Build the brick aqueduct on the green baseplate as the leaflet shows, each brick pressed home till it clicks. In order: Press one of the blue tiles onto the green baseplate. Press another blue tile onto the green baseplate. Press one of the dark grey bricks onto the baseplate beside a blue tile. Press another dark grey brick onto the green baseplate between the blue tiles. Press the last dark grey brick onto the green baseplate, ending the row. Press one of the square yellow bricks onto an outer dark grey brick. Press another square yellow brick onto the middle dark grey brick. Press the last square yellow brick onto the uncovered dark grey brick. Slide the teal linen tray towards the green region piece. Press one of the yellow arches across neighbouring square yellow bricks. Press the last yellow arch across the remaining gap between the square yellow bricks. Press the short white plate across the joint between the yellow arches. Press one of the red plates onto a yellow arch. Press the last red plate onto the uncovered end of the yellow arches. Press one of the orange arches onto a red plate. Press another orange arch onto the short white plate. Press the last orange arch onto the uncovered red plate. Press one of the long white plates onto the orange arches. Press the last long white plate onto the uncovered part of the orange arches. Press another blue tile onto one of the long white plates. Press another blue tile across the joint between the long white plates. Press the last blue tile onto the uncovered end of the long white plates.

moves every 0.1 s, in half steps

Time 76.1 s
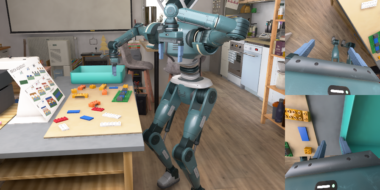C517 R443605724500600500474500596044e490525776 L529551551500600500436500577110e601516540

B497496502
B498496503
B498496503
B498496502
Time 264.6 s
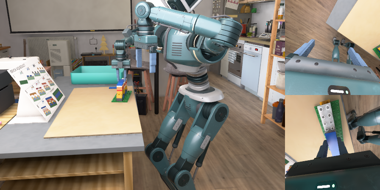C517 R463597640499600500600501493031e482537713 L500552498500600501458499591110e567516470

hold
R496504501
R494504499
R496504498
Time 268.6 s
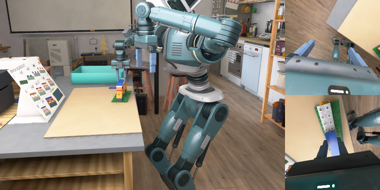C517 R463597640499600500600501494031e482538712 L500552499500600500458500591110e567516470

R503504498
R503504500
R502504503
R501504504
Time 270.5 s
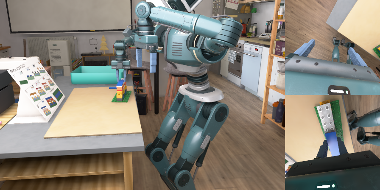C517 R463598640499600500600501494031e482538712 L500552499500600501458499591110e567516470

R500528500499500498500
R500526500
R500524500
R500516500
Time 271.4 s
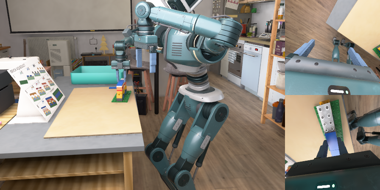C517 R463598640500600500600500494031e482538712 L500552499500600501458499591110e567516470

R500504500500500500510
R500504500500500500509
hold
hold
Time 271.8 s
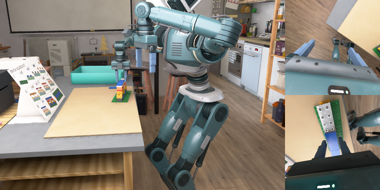C517 R463598640500600500600500494040e482538712 L500552499500600500458499591110e567516470

R500496500500500500504
R500484503500504500500
R497470510500508500500
R491466524500520500500
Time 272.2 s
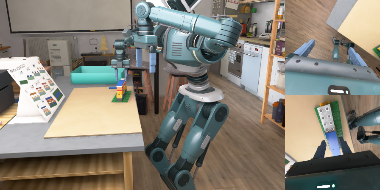C517 R463595641500600500600500491044e483537713 L500552499500600501458499591110e567516470

R484470539500532500500
R480478550500538500500
R478484554500538500500
R479494556500538500500
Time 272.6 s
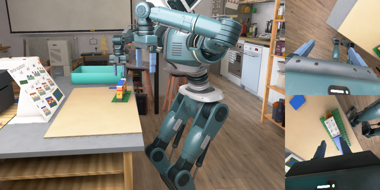C517 R459590650500600500594500467044e491532718 L500552499500600501458499591110e567516470

R479500556500538500500
R479506556500538500500
R479508556500538500500
R479512556500538500500e530492510
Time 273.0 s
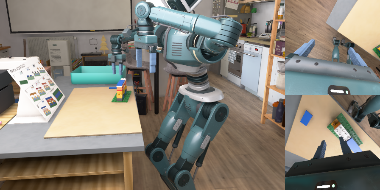C517 R455590662500600500582500442044e500527722 L500552499500600501458499591110e567516470

R481516554500538500500
R479518553501538502500
R481520552503538500500
R480522550500536500500
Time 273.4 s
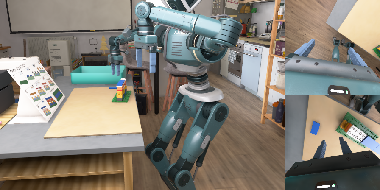C517 R450595675500600500560500420044e506525724 L500552499500600501458499591110e567516470

R480526550500538500500
R481528549500538500500
R483532548500538500500
R484534545500538500500
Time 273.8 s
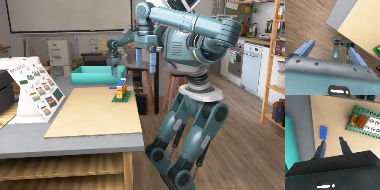C517 R447600684500600500539500408044e507525724 L500552499500600501458499591110e567516470

R484538542501538502500
R486544535501538502500
R488546531500536500500
R493542520500530500500
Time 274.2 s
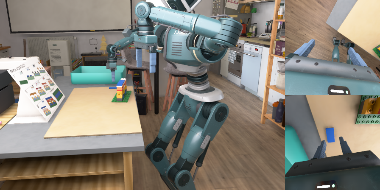C517 R444609692500600500512500401044e506525723 L500552499500600501458499591110e567516470

R497534510500522500500
R498520501
hold
R500500500500500500500
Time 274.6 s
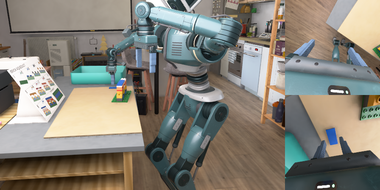C517 R444614693500600500502500400044e504526723 L500552499500600501458499591110e567516470

hold
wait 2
R498518501
R496534501
R496538501
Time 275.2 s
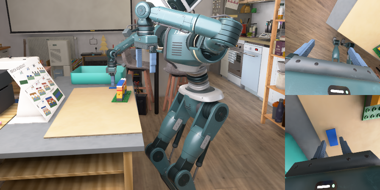C517 R444617693500600500502500400044e502526723 L500552499500600501458499591110e567516470

R498530501
hold
R500506500
hold
hold
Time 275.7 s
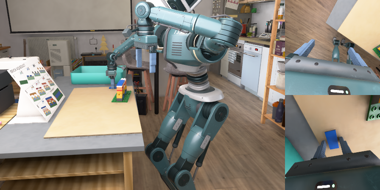C517 R443621693500600500502500400044e501527722 L500552499500600501458499591110e567516470

R500498500500500500460
R500498500500500500460
R500500500500500500460
R500500500500500500467
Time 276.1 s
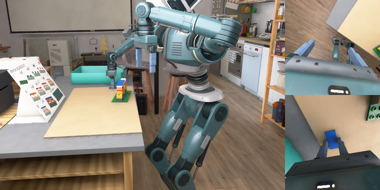C517 R443621693500600500502500400031e501527722 L500552499500600501458499591110e567516470

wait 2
R500498500
R500484500500494500500
R499468498500488500500
R502458496500476500500
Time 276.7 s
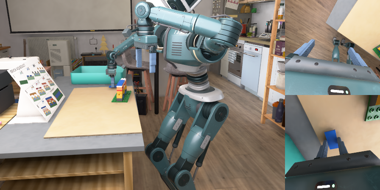C517 R443618693500600500506500400031e502527722 L500552499500600501458499591110e567516470

R506454491500468500500e523494508
R509454486500464500500e523500508
R511456482500462500500e515498504
R513458478500462500500
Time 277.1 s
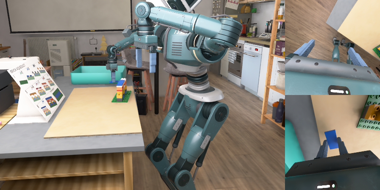C517 R445607690499600500534501406031e507525724 L500552499500600500458499591110e567516470

R515460474500462500500
R516462471500464500500
R516466468500464500500
R519470466500464500500
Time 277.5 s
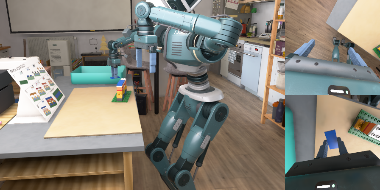C517 R448600684499600500555501417031e508524724 L500552499500600500458500591110e567516470

R521472464500462500500
R521476462500462500500
R521478462502464499500
R522480459500464497500
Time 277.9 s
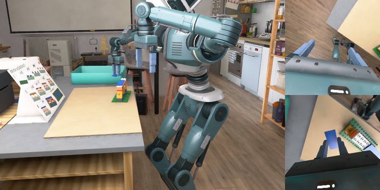C517 R452595676499600500576501435031e508524724 L500552499500600500458500591110e567516470

R522482459499462498500
R523486458500462500500
R525488456500464500500
R525492456500464500500
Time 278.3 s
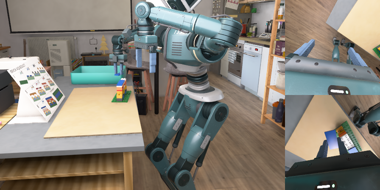C517 R457591667499600500591501458031e506525723 L500552499500600500458500591110e567516470

R523496458499464498500
R523504458499464498500
R523508458500464500500
R519516466500468500500
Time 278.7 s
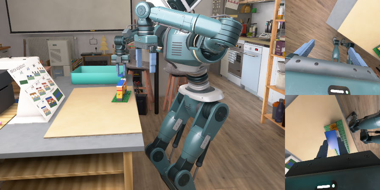C517 R462592658500600500599500483031e500527722 L500552499500600500458500591110e567516470

R514518475500476500500
R508514487497488500500
hold
R500500500500500500500
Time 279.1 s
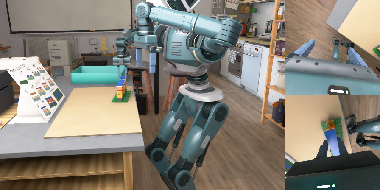C517 R464594655500600499600500494031e498528721 L500552499500600500458499591110e567516470

hold
R500500500
hold
R499506506
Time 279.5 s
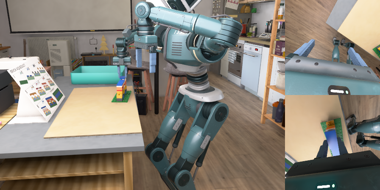C517 R464594655500600500600500494031e498528721 L500552499500600501458499591110e567516470

R497512510
R498512507
R498510501
R500508497
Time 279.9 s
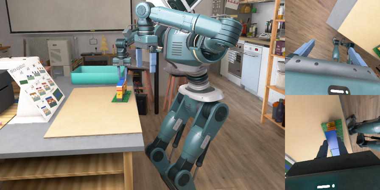C517 R464596656500600500600500494031e499528721 L500552499500600501458499591110e567516470

R504508495
hold
R505510496
R502512499
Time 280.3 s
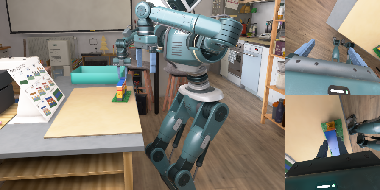C517 R464596656499600500600501494031e498528721 L500552499500600501458499591110e567516470

R499516498
hold
hold
hold
R500510497
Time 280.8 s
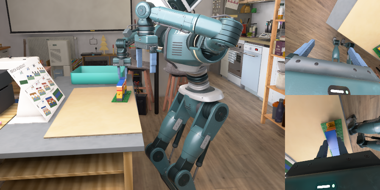C517 R464596656499600500600501494031e498528721 L500552499500600501458499591110e567516470

R500506497
R502504496
R502504496500502500500
R500506497
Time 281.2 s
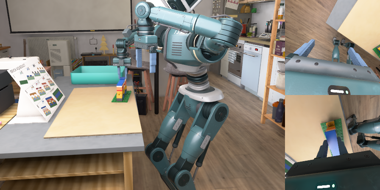C517 R464596655499600500600501493031e498528721 L500552499500600501458499591110e567516470

R500508500
R500512500
R499516498
hold
hold
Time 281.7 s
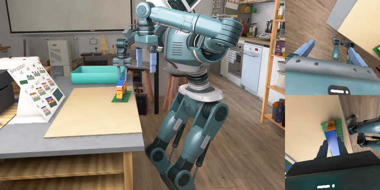C517 R464596655499600500600501493031e498528721 L500552499500600501458499591110e567516470

hold
R500510500
R500506500
R500504500
hold
R500504497
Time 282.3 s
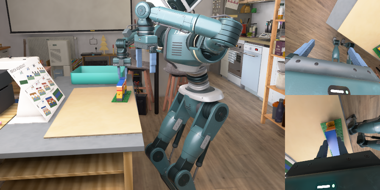C517 R464596655499600500600501493031e498528721 L500552499500600501458499591110e567516470

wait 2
R503504500
R504504502
R502504503
R500504503
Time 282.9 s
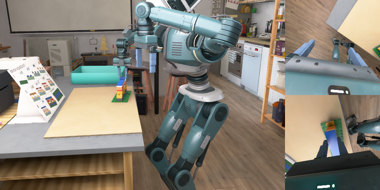C517 R464596655499600500600501493031e498528721 L500552498500600501458499591110e567516470

R497504502
R496504501
R494504499
R498504497
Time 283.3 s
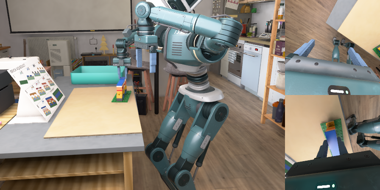C517 R464596656500600500600500493031e498528721 L500552499500600501458499591110e567516470

hold
R500506497
R501508502
R500512500
R500516500
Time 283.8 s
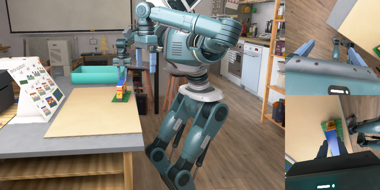C517 R464596655499600500600501493031e498528721 L500552498500600501458499591110e567516470

hold
hold
R500510500
R501506502
R503504500
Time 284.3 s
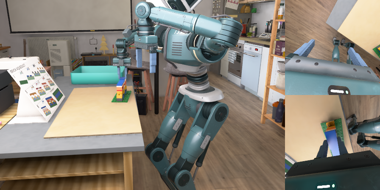C517 R464596655499600500600501493031e498528721 L500552498500600501458499591110e567516470

hold
R502504499
R500504497
R503504498
R504504499
R504504502
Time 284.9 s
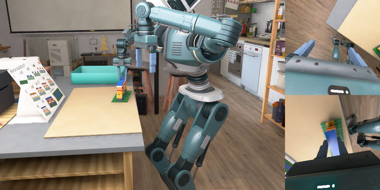C517 R464596655499600500600501493031e498528721 L500552499500600501458499591110e567516470

R502504503
R499504506
R498504504
R496504501
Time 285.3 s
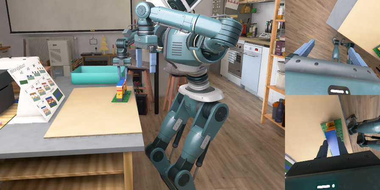C517 R464596656499600500600501493031e498528721 L500552499500600501458499591110e567516470

R496504498
R498504497500500500500
R499504496
R500506497
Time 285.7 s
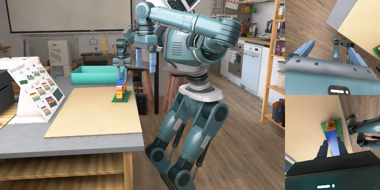C517 R464596655499600500600501493031e498528721 L500552499500600501458499591110e567516470

R503508500
R501512502
R500514500
R500516500
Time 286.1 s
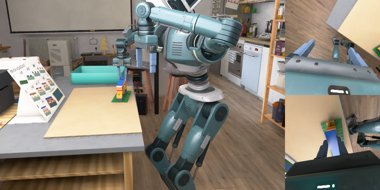C517 R464596655499600500600501493031e498528721 L500552498500600501458499591110e567516470

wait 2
R501510502
R501506502
R504504502
hold
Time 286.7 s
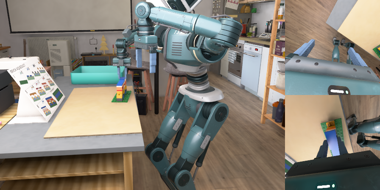C517 R464596655499600500600501493031e498528721 L500552498500600501458499591110e567516470

R502504499
R500504497
hold
R504504499
R504504502
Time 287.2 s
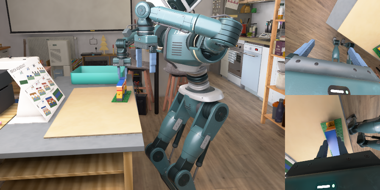C517 R464596655499600500600501493031e498528721 L500552499500600501458499591110e567516470

R502504503
R499504506
R498504504
R496504501
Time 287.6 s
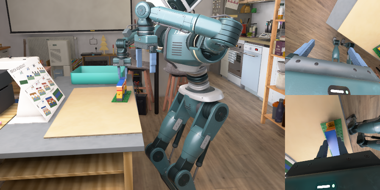C517 R464596656499600500600501493031e498528721 L500552498500600501458499591110e567516470

R496504498
R496504495
R499504496
R502506499
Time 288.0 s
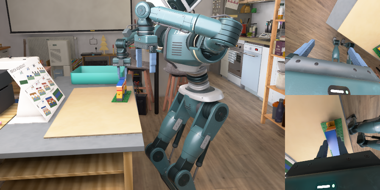C517 R464596655499600500600501493031e498528721 L500552499500600501458499591110e567516470

R503508500
R501512502
R500514500
R500516500
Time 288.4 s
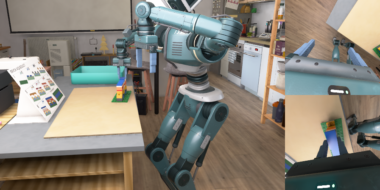C517 R464596655499600500600501493031e498528721 L500552498500600501458499591110e567516470

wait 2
R501508502
R503504500
R503502500
R503502498
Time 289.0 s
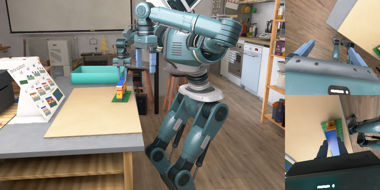C517 R464596655499600500600501493031e498528721 L500552499500600501458499591110e567516470

R505504496
hold
R503506498
R500506500
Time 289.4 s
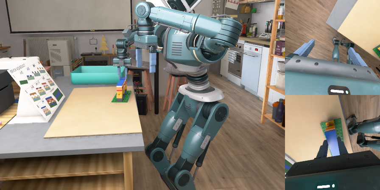C517 R464596655499600500600501494031e498528721 L500552499500600501458499591110e567516470

hold
R500506500
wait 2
R500512500
R500518500
R500524500
R500530500
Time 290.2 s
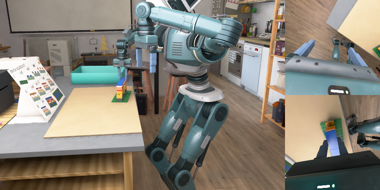C517 R464597655499600500600501493031e497528721 L500552498500600501458499591110e567516470

hold
hold
R500510500
R500502500
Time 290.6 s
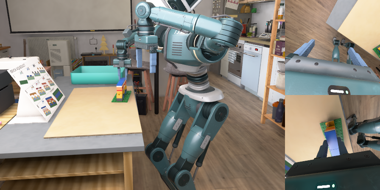C517 R464598655499600500600501494031e497528721 L500552499500600501458499591110e567516470

R500498500
hold
hold
hold
R500500500500500500510
